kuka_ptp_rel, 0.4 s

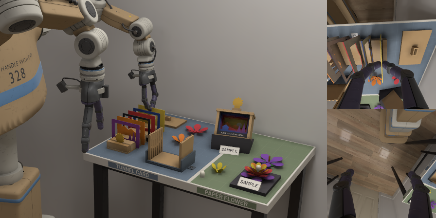R joints 129 26 -115 114 -70 29 85, 353 -206 278, 0 0 -100, 0 100 0, 126, tips 0 -74 146, 0 74 147. L joints 103 70 -123 84 -60 8 -7, 382 526 100, 14 -6 -99, 38 92 0, 0, tips 0 9 146, 0 -7 147. Torso joints 608. Base. Camera 694 -1439 807, -12 93 -34, 99 14 3

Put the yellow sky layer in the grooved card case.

L: PTP_REL {A1 9.66, A2 -1.56, A3 4.22, A4 0.51, A5 -13.39, A6 2.25, A7 0.99}
L: GRIP(0.6)
L: SET_thumb({thumb_x 0.0, thumb_y -8.2, thumb_z -4.6})
L: SET_index({index_x 0.0, index_y 12.4, index_z -6.1})
